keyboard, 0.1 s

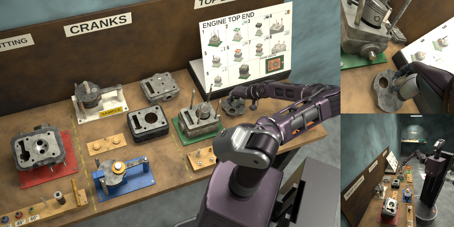R 324 1167 835, 0 100 0, -77 0 63, 14, tips 17 30 103, 21 57 105, 1 55 103, -8 34 56, -18 33 50. Base. Camera 1210, 3 83 56, 100 -4 0

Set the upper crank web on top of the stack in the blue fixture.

> x14
